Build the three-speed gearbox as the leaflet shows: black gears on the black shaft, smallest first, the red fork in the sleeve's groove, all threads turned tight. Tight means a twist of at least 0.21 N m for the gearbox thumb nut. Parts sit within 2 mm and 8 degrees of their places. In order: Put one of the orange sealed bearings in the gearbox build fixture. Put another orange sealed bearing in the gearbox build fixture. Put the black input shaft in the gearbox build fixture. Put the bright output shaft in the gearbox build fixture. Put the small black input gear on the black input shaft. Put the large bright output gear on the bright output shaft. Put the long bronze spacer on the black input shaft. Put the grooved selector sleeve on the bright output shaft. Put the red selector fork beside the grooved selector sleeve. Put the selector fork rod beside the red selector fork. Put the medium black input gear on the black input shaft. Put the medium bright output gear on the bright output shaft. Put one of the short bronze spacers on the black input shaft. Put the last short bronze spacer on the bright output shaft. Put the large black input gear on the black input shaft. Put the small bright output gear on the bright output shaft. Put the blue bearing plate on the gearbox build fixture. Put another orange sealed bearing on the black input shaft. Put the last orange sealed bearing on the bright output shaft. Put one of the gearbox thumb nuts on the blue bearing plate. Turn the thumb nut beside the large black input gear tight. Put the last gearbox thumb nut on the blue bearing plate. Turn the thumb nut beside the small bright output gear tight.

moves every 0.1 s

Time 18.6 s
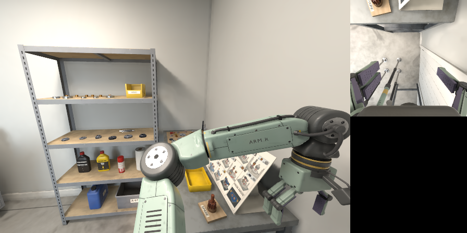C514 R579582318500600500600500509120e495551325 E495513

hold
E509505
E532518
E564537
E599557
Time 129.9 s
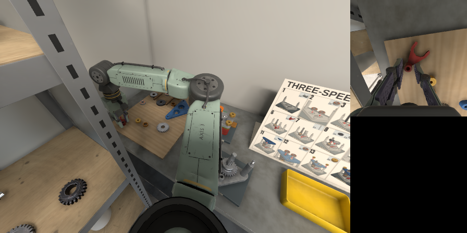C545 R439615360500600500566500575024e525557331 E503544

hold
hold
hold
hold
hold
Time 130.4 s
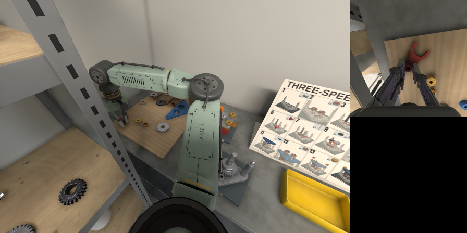C545 R439615360500600500566500575016e525557331 E503544

hold
hold
R500491500
R502482498500501500500e501488496
R512474492500504500500e510482492
R524473484500507500500
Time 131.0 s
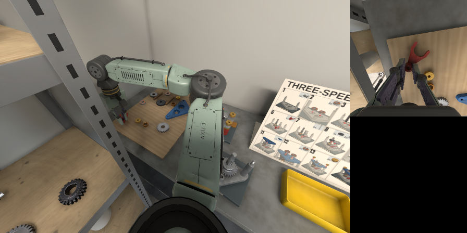C545 R441609359500600500568500573016e526553329 E503544

R537480477500509500500
R544489471500510500500e545490478
R549494468499511499500e549491473
R550494468499512499500e548491469
R549495468499513500500e547494466
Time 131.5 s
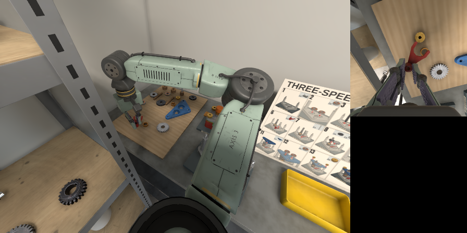C545 R463602345500600501580500560016e549547317 E503544

R548495468499513500500e545496463
R549495467499513500500e544498459
R548495468499512499500e542500456
R549495468499512499500e541503452
R547496469499511500500e537506450
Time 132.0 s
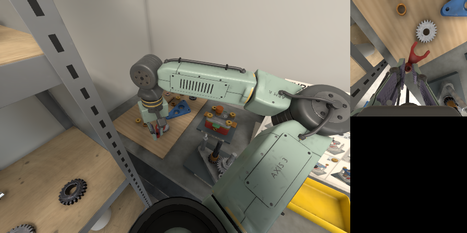C545 R488599328500600501591500540016e572547294 E503544

R539505475499509500500
R529515481499507499500
R517518489499504499500
R507515495499503500500
R501509499
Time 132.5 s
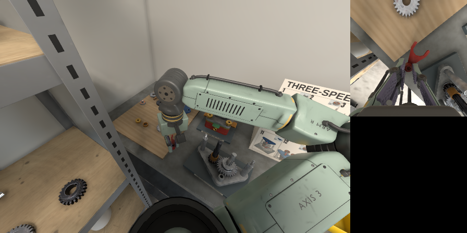C545 R500605319500600500595500530016e582552280 E503544

hold
hold
hold
B498503499
B491510498
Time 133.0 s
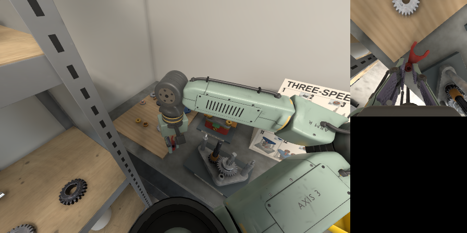C545 R500606319499600500596501529016e582553280 E503544

B484518496
B480521496
B485516496
B493507498
hold
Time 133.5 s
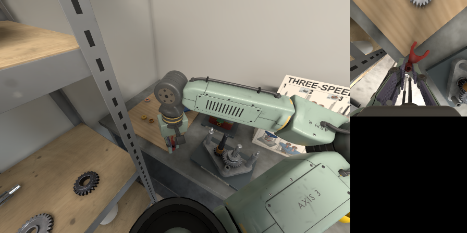C545 R500606319500600500596500529016e582553280 E503544

hold
hold
hold
hold
R506497496500501500500
R514493491500502500500
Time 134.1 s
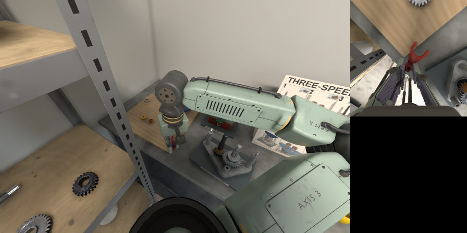C545 R501605319500600500596500529016e582553279 E503544

R526488483500505500500
R535484476500508500500
R541482472499510499500
R543481471499510499500e509498433
R543480471499511499500e503492426
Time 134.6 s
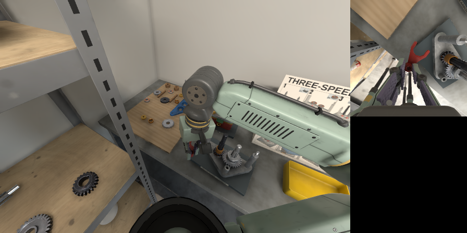C545 R519597307500600500599500516016e590556253 E503544

R543481471499511500500e495489423
R542486472499511500500e490493426
R540495473499510499500e484493430
R529510480500508499500e486501449
R519522487500506499500e493511469
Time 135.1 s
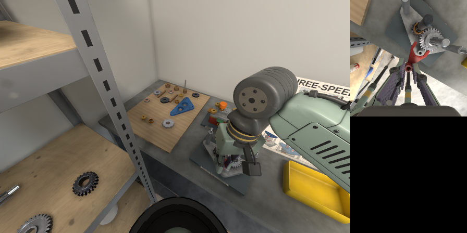C545 R539593293500600500600500498016e584554218 E503544

R510524494500504500500e498513486
R503517498500502500500
R500508500
hold
hold
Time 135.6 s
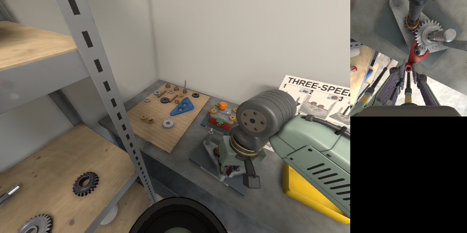C545 R541601291500600500600500494016e584558214 E503544

R500500500
R501502500500501500500
R501505501
R501506501500501500500
R501505502
R502503503500501500500
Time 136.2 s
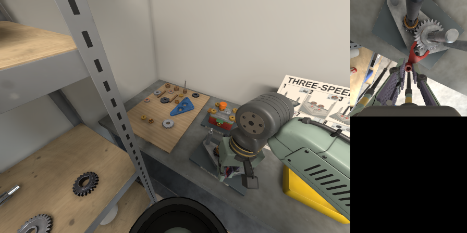C545 R542603292500600500600500493016e584559214 E503544

R503501504
R504501505
R504500505
R504500505
R504500505
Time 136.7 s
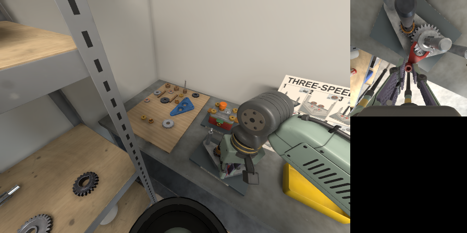C545 R543603294500600500600500492016e585559215 E503544

R504500505
R504500505
R503500504
R503500505
R504500505
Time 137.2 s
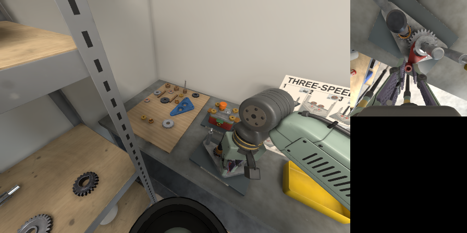C545 R545603297500600500600500492016e586559217 E503544

R504500505
R504501504
R503501504
R502501503
hold
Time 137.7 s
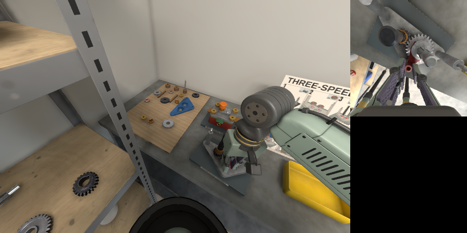C545 R547604299500600500600500492016e586559219 E503544

hold
hold
R500501500500500500510
R500501500500500500508
hold
R500500500
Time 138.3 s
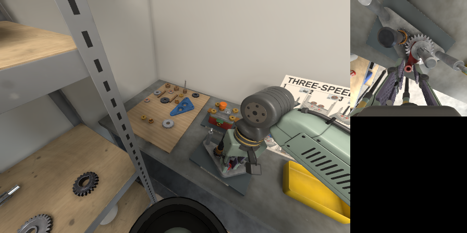C545 R547604299500600500600500492024e586559219 E503544

R500495500
R500487500e497491500
R500475500e495484501
R500460500e494479503
R498452506500499500500e495475511
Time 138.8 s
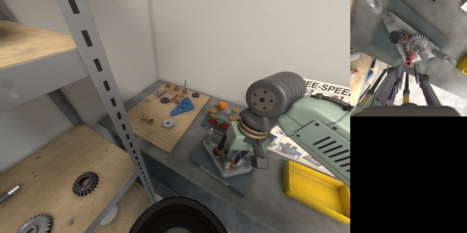C545 R547594299500600500600500492024e585553219 E503544

R494454519500498500500e497472525
R489463533501497500496e499473539
R486474543502496500500e502482550
R485482549503496500500e504492557
R485491551504497500500e502498556
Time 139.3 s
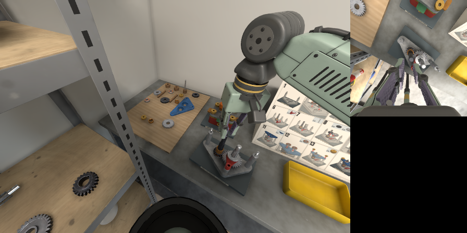C545 R542576316500600502600500497020e585543240 E503544

R485497553505497500500e501503553
R485503554507498500500e499505548
R486507554508499500500e498509545
R488512554509500500500
R488515555510501500500
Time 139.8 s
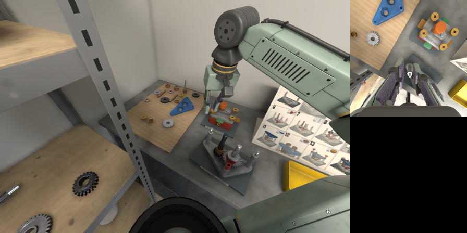C545 R535577343500599513600500500020e584545265 E503544

R489516554511502500500
R489517555512502500500e493506529
R489517555512503500500e492505528
R489515555512504499500e490504529
R489511554512505499500e488504529
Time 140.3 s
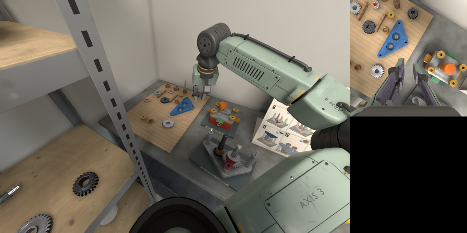C545 R529585371501595531600500496020e580548281 E503544

R489508556512505499500e486504530
R488504556511505499500e483503531
R488502554510505500500e480502532
R487500554509505499500e477502533
R487500555508505499500e474503534
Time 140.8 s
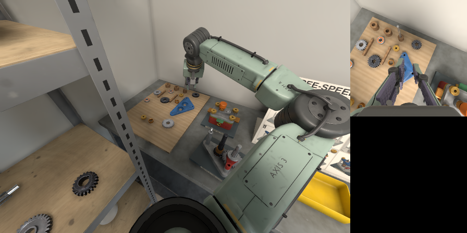C545 R523587399506589546599500487020e570549298 E503544

R487501555507504499500e471505536
R489506552505503499500e471507533
R493512543504502499500e476510527
R496515533e482511520
R499515520502501500500
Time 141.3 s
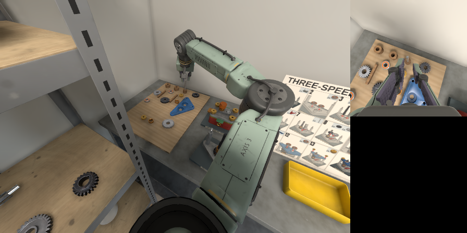C545 R518590423509585551598500482020e557553314 E503544

R501511510
hold
hold
hold
hold
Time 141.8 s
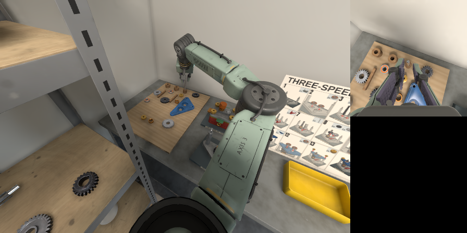C545 R519593425510585552598501481020e556555315 E503544

hold
R500501500
hold
R501501500
hold
hold
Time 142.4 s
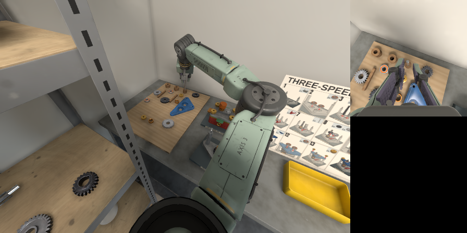C545 R519593425510585552598501481020e556555315 E503544

R499506504
R499512507
R500517510
R501518511
R502515509
